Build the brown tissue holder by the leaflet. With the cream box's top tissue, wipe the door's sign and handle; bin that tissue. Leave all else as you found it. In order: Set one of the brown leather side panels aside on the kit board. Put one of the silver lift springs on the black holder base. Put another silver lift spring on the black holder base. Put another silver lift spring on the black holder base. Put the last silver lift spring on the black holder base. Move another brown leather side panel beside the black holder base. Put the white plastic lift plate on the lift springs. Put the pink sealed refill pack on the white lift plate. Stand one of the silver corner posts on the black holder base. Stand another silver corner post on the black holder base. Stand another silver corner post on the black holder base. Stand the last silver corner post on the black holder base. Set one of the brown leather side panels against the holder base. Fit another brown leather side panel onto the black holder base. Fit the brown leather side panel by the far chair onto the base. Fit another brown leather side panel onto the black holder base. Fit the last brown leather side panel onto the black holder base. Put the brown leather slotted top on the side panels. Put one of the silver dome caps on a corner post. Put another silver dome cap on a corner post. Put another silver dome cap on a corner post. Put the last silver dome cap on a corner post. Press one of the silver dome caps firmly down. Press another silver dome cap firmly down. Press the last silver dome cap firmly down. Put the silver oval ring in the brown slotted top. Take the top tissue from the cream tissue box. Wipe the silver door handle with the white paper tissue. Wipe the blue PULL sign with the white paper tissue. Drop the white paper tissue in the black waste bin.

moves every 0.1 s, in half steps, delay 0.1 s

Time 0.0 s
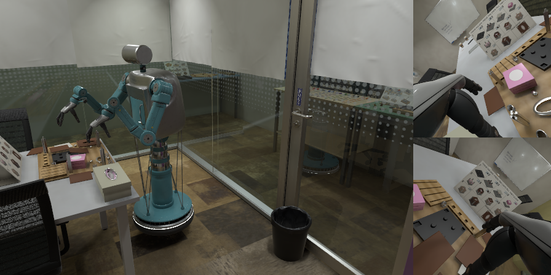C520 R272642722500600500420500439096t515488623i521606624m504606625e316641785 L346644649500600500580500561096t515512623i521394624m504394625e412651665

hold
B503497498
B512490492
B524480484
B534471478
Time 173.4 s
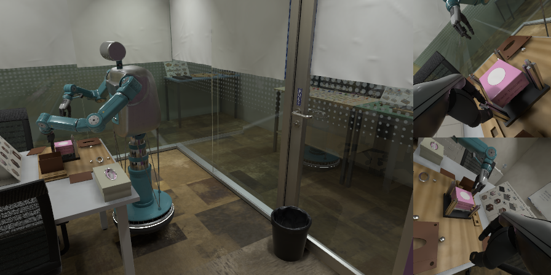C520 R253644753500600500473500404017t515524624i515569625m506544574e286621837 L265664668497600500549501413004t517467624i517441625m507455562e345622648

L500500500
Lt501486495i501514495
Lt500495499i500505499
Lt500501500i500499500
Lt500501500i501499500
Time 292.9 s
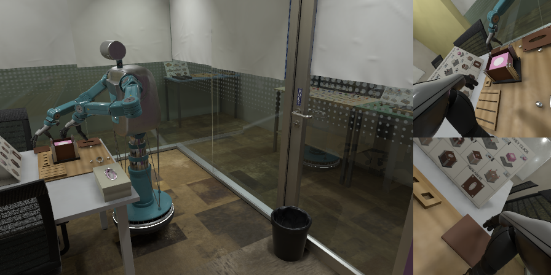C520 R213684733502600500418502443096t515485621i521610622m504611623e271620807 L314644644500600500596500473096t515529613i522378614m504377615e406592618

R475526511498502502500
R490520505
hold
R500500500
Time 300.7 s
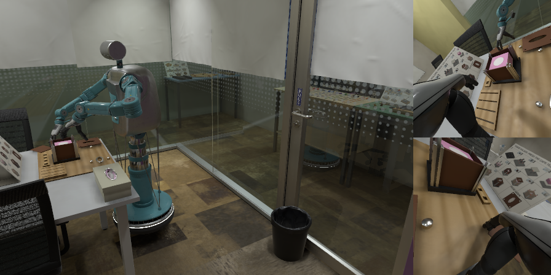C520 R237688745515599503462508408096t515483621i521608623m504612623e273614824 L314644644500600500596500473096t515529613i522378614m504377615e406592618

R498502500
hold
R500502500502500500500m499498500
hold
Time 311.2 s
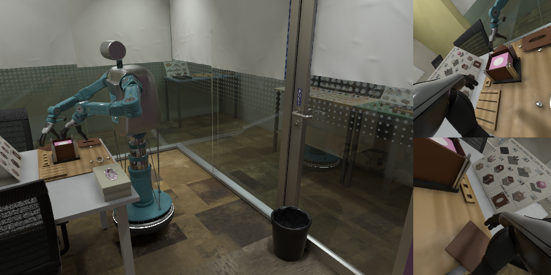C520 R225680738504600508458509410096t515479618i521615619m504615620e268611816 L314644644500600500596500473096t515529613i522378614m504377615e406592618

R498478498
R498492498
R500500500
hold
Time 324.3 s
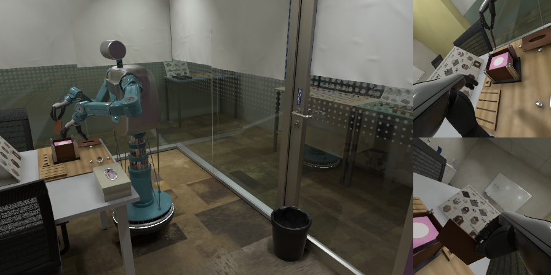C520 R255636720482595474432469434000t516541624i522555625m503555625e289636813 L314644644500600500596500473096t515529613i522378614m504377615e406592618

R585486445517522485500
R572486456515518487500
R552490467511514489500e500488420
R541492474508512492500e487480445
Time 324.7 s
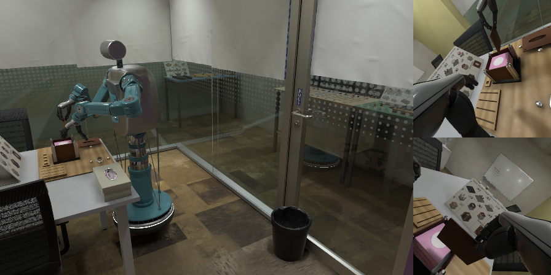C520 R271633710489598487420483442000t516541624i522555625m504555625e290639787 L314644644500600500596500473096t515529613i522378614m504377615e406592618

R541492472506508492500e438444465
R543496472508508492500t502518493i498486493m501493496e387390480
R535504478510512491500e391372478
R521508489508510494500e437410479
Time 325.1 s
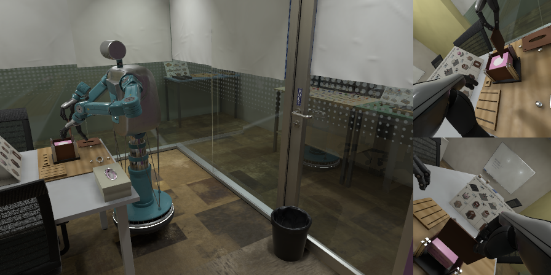C520 R281632704493600493415491449000t516541625i522555625m504554625e273619777 L314644644500600500596500473096t515529613i522378614m504377615e406592618

Re477464491
R502500500
R500500500500500498500
R500500500
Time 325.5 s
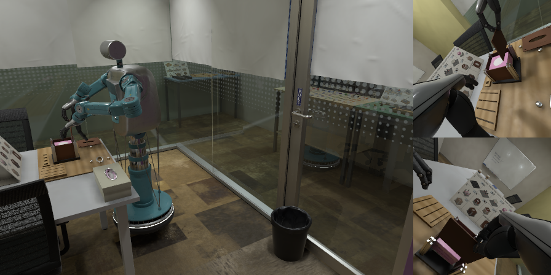C520 R282633704495600495414493450000t516541625i522555625m504554625e270615775 L314644644500600500596500473096t515529613i522378614m504377615e406592618

R500502500500498496500
R498506500502496494500e493492510
R498512502504496492500
R498512500504496492500e489488513
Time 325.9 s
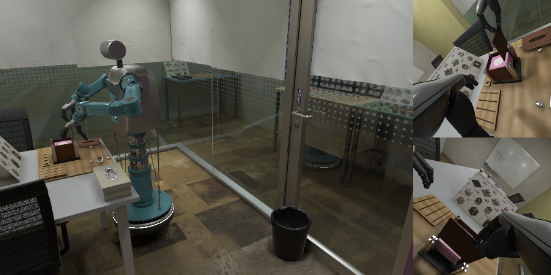C520 R282634704499600496414497449000t516541625i522555625m504554625e269614777 L314644644500600500596500473096t515529613i522378614m504377615e406592618

R498508500502496494500e490488509
hold
hold
hold
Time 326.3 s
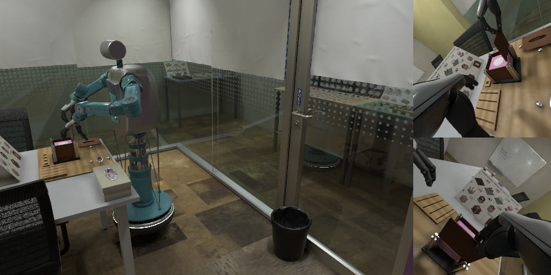C520 R282635704501600497415500447000t516541625i522555625m504554625e268613778 L314644644500600500596500473096t515529613i522378614m504377615e406592618

R500506500
R500514500
R500516500
R500514500
R500508500
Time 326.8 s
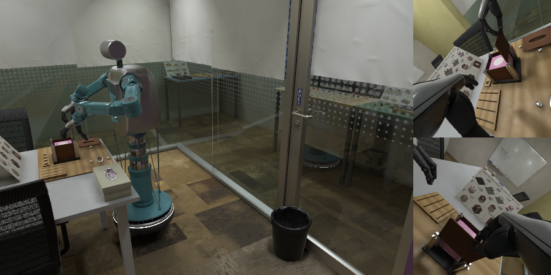C520 R282638704502600497415500447000t516541625i522555625m504554625e268614779 L314644644500600500596500473096t515529613i522378614m504377615e406592618

hold
hold
R500504498502500498500
R500508498
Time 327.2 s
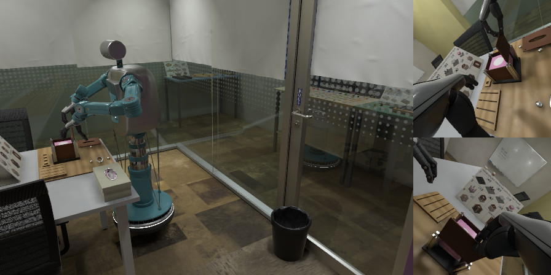C520 R282639704502600497415500447000t516541625i522555625m504554625e268614779 L314644644500600500596500473096t515529613i522378614m504377615e406592618

R500506498500498498500
hold
hold
R500506502
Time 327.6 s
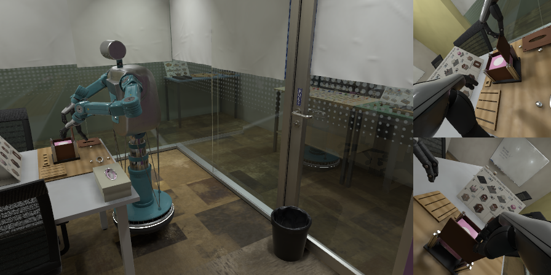C520 R282640704503600497416501446000t516541625i522555625m504554625e268614779 L314644644500600500596500473096t515529613i522378614m504377615e406592618

R500512502
R498514500
R498512500
R500508500500500498500
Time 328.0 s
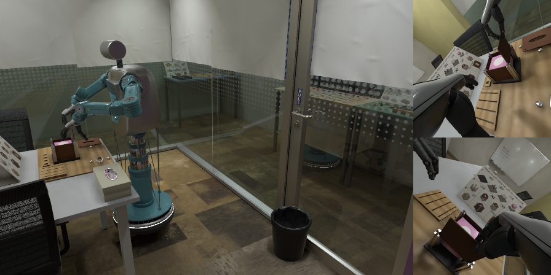C520 R282642704503600498416501446000t516541625i522555625m504554625e269615780 L314644644500600500596500473096t515529613i522378614m504377615e406592618

hold
hold
R500514500
R500530500
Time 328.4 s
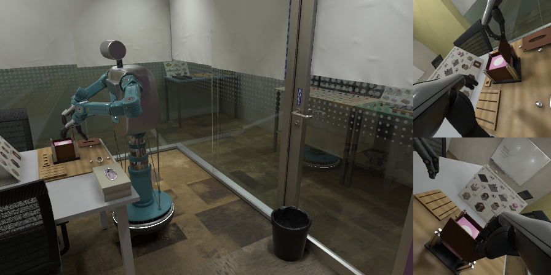C520 R282643704504600497416502446000t516541625i522555625m504554625e269616781 L314644644500600500596500473096t515529613i522378614m504377615e406592618

R500538500
R500538500500500498500
R500538500
R500538500e504508508
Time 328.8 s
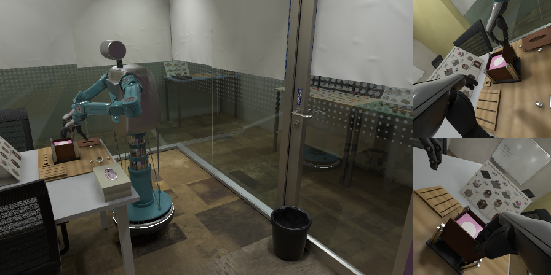C520 R282652704505600498416503447000t516541625i522555625m504554625e271620783 L314644644500600500596500473096t515529613i522378614m504377615e406592618

R500538500
R500538500
R500538500t501519492i498486494
R500534500
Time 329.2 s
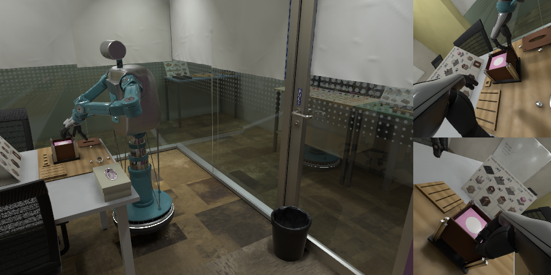C520 R282659704505600498416503446000t516541625i522555625m504554624e272621785 L314644644500600500596500473096t515529613i522378614m504377615e406592618

R500522500
Ri500487495
hold
hold
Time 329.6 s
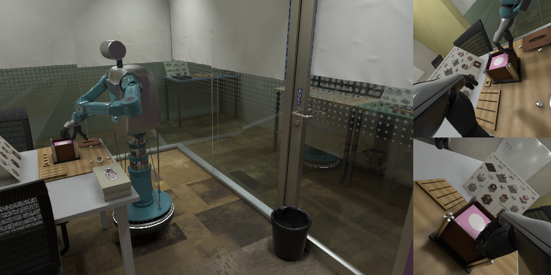C520 R282663704505600498416503446000t516541624i521555625m504554624e273623786 L314644644500600500596500473096t515529613i522378614m504377615e406592618

R500502500
Ri498486494
R500502500
hold
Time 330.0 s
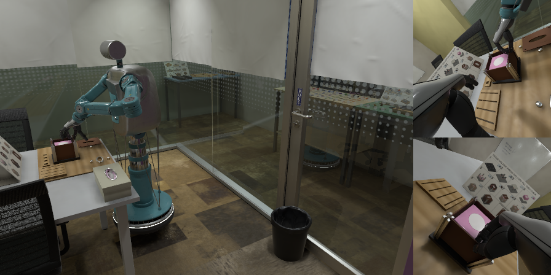C520 R282663704505600498416503447000t516541624i521555625m504554624e273623786 L314644644500600500596500473096t515529613i522378614m504377615e406592618

hold
Rt501510497i499493498m500497499
Rt501500500i501500500m500499500
Rt500499500i500501500m500501500
Rt500499500i500502500m500502500
Rt500499500i500502500m500503500
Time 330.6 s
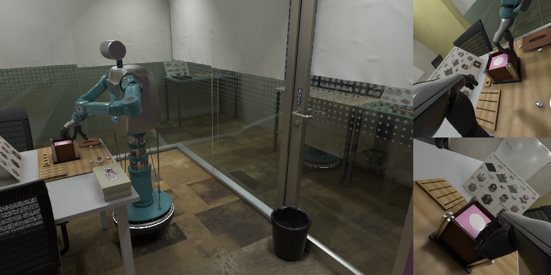C520 R282663704505600498416503446002t516538625i521556626m504555625e273623786 L314644644500600500596500473096t515529613i522378614m504377615e406592618

Rt500498500i500503500m500503500
Rt499493500i500506500m500506500
Rt499494499i500504500m500504500
Rm500503500
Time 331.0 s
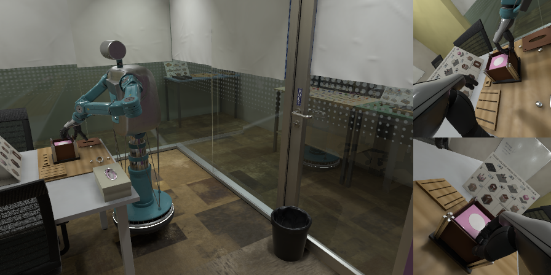C520 R282663704505600498416503446011t516534625i521561625m504560625e273623786 L314644644500600500596500473096t515529613i522378614m504377615e406592618

hold
Rt500499500
hold
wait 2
R500472500t500494500i500506500m500506500
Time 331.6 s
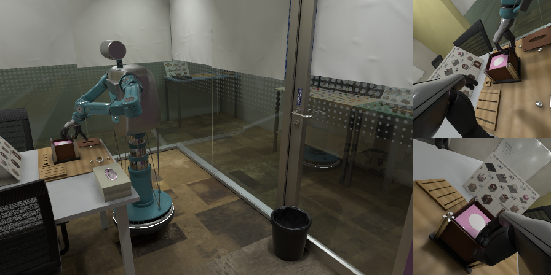C520 R282663704505600498416503446016t515531624i521562625m504562625e273623786 L314644644500600500596500473096t515529613i522378614m504377615e406592618

R500444504500498500500t500489500i500512500m500511500
R501436518500486500500t500484500i500516500m500516500
R500448538502472502500t500482500i500517500m500517500e470464544
R497476560500456502500t500483500i500517500m500517500e473464584
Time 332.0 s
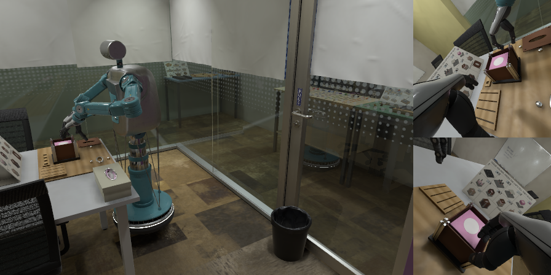C520 R282652707504600498421502438047t515516624i521578626m504578625e269618789 L314644644500600500596500473096t515529613i522378614m504377615e406592618

R498504574500446502500t500488500e483466619
R498518580500440502500
R499518582500440502500
R499520582500440500500
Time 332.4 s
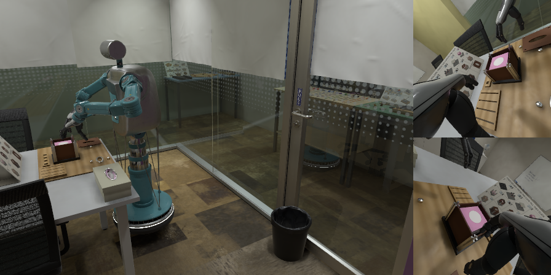C520 R281653724502600500453501412070t515504624i521589626m504589625e267610815 L314644644500600500596500473096t515529613i522378614m504377615e406592618

R499520582500440500500
R499520582500440500500
R497520582500440500500
R496518580500440502500
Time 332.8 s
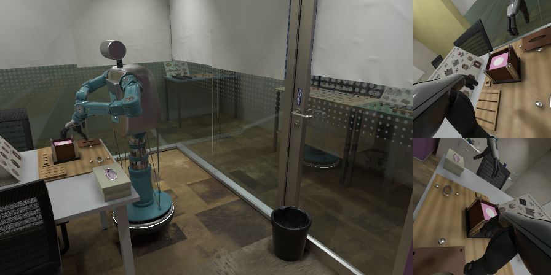C520 R281657739502600500490500400070t515504624i521589626m504589625e271601832 L314644644500600500596500473096t515529613i522378614m504377615e406592618

R496520580500440502500
R496528580498440500500
R496538574498444500500
R497554556500458502500
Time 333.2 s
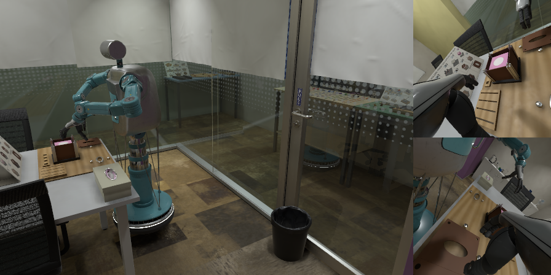C520 R280663758500600499538499407070t515504624i521589626m504589625e278591846 L314644644500600500596500473096t515529613i522378614m504377615e406592618

R498570534502472502500
R499572516502486500500
R500562506
R502536502
